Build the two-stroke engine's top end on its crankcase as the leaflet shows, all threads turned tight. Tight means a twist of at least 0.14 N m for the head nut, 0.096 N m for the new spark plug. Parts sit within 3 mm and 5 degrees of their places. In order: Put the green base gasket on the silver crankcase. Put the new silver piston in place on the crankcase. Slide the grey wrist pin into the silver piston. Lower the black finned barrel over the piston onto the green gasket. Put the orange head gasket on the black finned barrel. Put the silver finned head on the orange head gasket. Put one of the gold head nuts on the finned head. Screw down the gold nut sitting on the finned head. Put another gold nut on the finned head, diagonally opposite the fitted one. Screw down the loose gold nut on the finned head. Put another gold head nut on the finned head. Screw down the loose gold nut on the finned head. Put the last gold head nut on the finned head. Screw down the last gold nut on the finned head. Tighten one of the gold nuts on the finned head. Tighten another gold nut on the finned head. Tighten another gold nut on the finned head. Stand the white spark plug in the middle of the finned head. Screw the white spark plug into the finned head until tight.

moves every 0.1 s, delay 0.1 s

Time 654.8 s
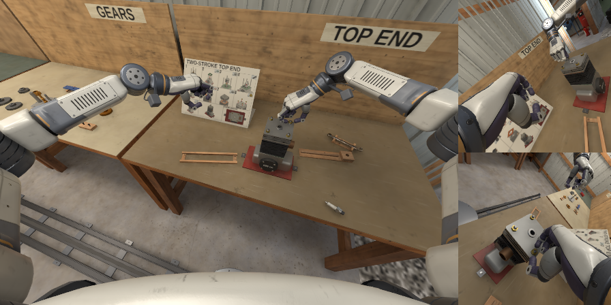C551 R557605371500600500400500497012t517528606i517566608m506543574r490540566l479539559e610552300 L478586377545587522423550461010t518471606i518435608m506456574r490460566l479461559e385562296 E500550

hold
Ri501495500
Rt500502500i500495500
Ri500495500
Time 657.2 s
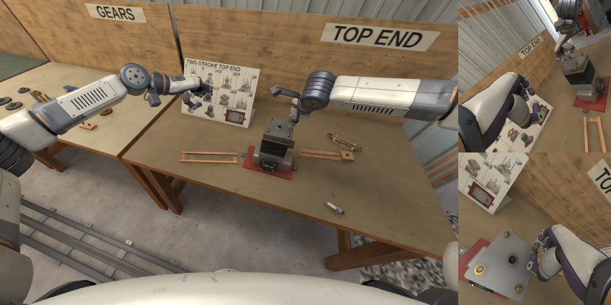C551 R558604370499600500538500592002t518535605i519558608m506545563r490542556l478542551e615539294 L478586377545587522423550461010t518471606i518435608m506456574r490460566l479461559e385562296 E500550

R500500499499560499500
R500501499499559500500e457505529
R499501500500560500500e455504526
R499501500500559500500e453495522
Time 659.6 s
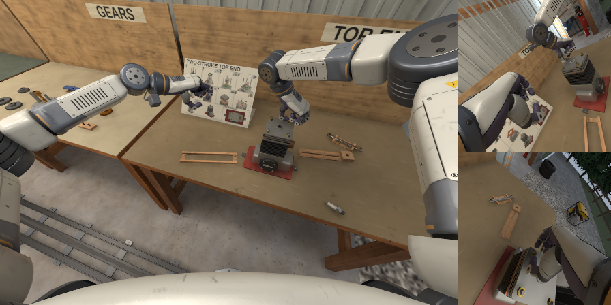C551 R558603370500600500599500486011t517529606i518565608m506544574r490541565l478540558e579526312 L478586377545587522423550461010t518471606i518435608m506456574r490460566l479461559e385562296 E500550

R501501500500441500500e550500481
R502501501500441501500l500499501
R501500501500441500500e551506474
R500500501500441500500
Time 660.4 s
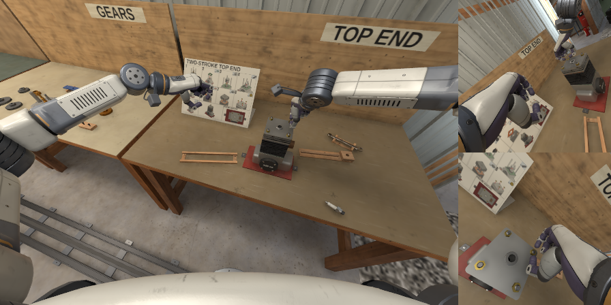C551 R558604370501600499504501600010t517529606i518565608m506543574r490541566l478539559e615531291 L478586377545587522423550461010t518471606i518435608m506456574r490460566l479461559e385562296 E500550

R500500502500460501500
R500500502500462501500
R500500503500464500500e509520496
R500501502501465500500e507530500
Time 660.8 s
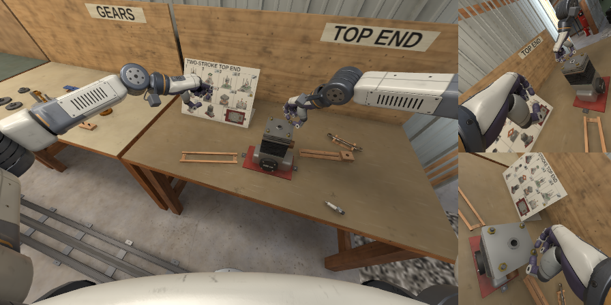C551 R558603371500600500452500588010t517529606i518565608m506543574r490541566l478539559e620536288 L478586377545587522423550461010t518471606i518435608m506456574r490460566l479461559e385562296 E500550

R500502501500464500500e504540504
R500501500500460500500e499544508
R499501500500456500500e489544515 Le500500500
R498502500500450500500e478535524
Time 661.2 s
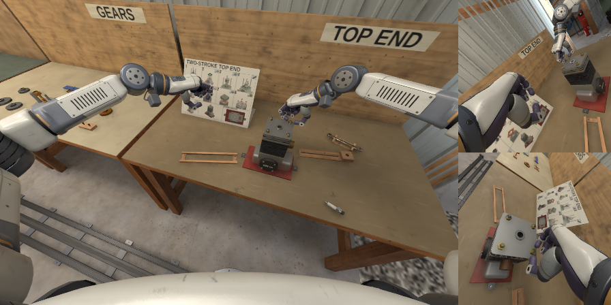C551 R558604371500600500417501556010t517529606i518565608m506543574r490541566l478539559e621548289 L478586377545587523423550461010t518471606i518435608m506456574r490460566l479461559e385562296 E500550

R498503501500444500500
R498501501500454501500t500505501i500494500
R498500500500475501500
Rt500504500i501494499
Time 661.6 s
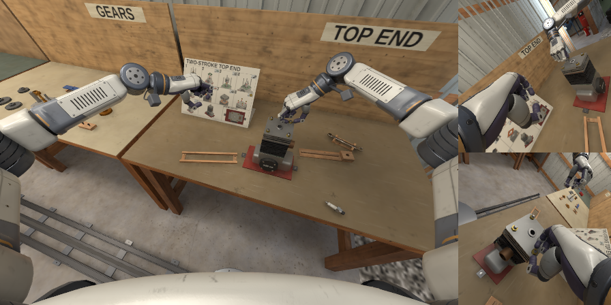C551 R557605371499600499400499492005t517532607i518561608m506543574r490541566l478539559e609558301 L478586377545587522423550461010t518471606i518435608m506456574r490460566l479461559e385562295 E500550

Ri501494500
Rt500502499i500499499
Rt500498500i500499499
Rt501500499i501496497m500500499r500500499
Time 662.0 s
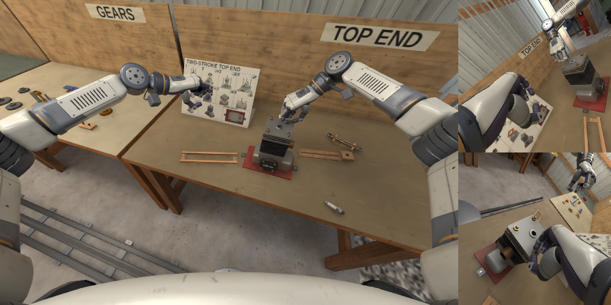C551 R557605371500600500400500491003t517534606i518559608m506543574r490541566l478539559e608558301 L478586377545587522423550461010t518471606i518435608m506456574r490460566l479461559e385562296 E500550

Rt501503497i502493496m500500497r500500497l501501498
Rt501506497i502492496
R501499500i501492496m500500497r500500497l501501497
Rt500506498i501491496m500500497r500500497
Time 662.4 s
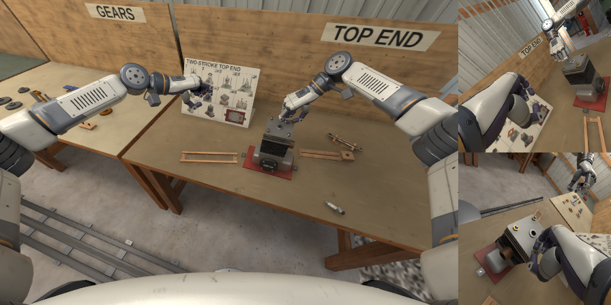C551 R557605371500600500400500491002t518534605i519558608m506543571r490541563l479540557e609558301 L478586377545587522423550461010t518471606i518435608m506456574r490460566l479461559e385562296 E500550

Rm500500497l500500498
Rm500500497r500500497l500500498
Rm500500497l500500498
Rm500500497r500501497l500501498
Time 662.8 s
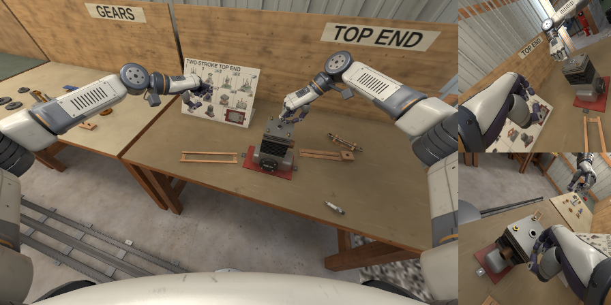C551 R557604371500600500400500491002t518534606i519558609m506543568r490541560l479540555e609558301 L478586377545587522423550461010t518471606i518435608m506456574r490460566l479461559e385562296 E500550

R502500500501504500500i501491495m500500497l500501498
R502500501500524499500
R503501501500545499500m500501498r500501498l500501498
R504500500500551500500e532491469
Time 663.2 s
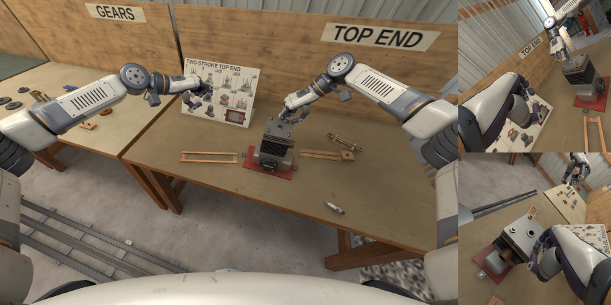C551 R557604371501600499401501512002t518534606i518558608m506544564r490541558l478541552e612558299 L478586377545587522423550461010t518471606i518435608m506456574r490460566l479461559e386562296 E500550

R504500500501549501500e526487473
R503501500501545501500e518486480
R503501499501543500500
R503501499500542500500
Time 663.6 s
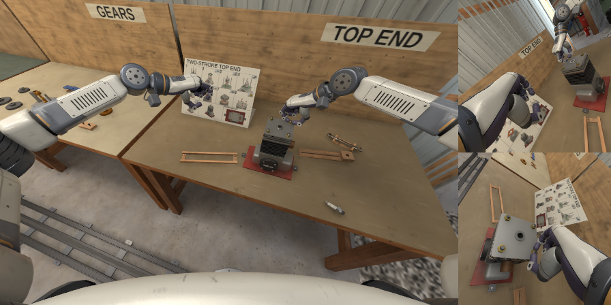C551 R558605371501600500430500571002t518534606i518558609m506544563r490542556l478542551e622554289 L478586377545587522423550461010t518471606i518435608m506456574r490460566l479461559e385562296 E500550

R503501499500543500500
R502501499500544500500
R502501498500546500500
R502501498500551500500
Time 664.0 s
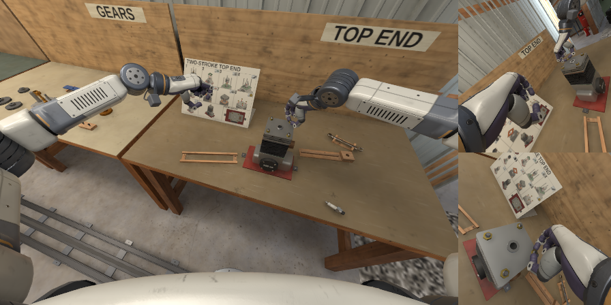C551 R558605371500600499491501600002t518535606i518558609m506544563r490542556l478542551e621551289 L478586377545587522423550461010t518471606i518435608m506456574r490460566l479461559e385562296 E500550

R502501498500556500500
R501500498501559499500
R501500498501561499500
R500500499500560499500e457502534
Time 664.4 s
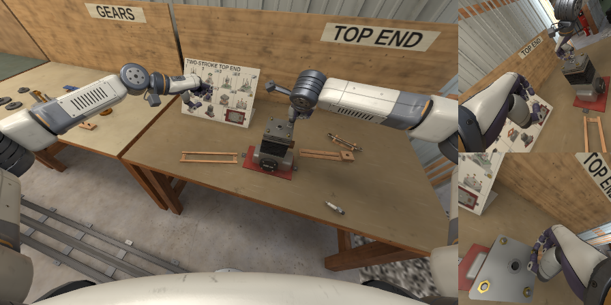C551 R558605370500600500567500575002t518534606i518557608m506544563r490542556l478542551e609552301 L478586377545587522423550461010t518471606i518435608m506456574r490460566l479461559e385562296 E500550

R500500499499560500500e454490530 Le500498500
R500500499500561499500e451473527
R500500499500560499500e451467522
R500500499500559499500e451469517
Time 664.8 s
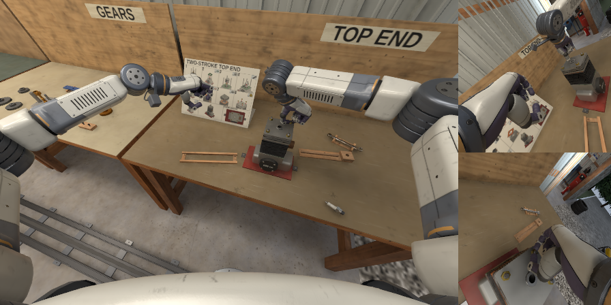C551 R558605370500600500600500499002t517534606i518557608m506544563r490542556l478542551e590544312 L478586377545587522423550461010t518471606i518435608m506456574r490460566l479461559e385561296 E500550

R500500499500559500500e453476513
R500499500500551500500e463490509
R500499501500539500500
R501499500500532500500e485508504
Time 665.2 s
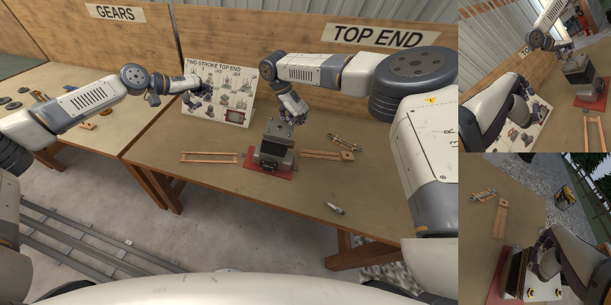C551 R557605370500600500575500433002t517534606i518557609m506544563r490542556l478542551e574539317 L478586377545587522423550461010t518471606i518435608m506456574r490460566l479461559e385561296 E500550

R500500500500528500500t501505498i501493495m500501499r499501499e483499502
R500499500501520500500t501502499i501497498m500500499r500501500e487494502
Rt500499500i500501500m500499500r500499500
Rt500497501i500503500m500499501r500499500
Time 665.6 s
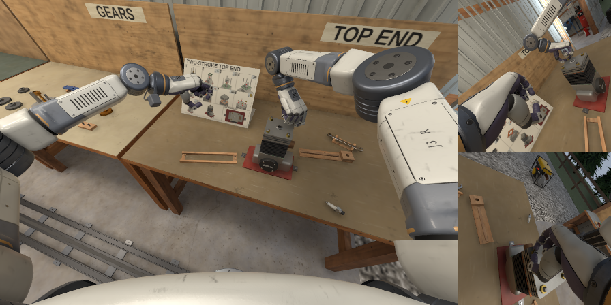C551 R557605370500600500553500415002t517534606i518558609m506544563r490542556l478542551e569539317 L478586377545587522423550461010t518471606i518435608m506456574r490460566l479461559e385561296 E500550

Rt500495501i499504500
Rt500493500i499508499m500500504r500499504l501498502
Rt500495500i499506499m500500506l501498503
Rt501500499i500503499m500500506r500499507l500498505
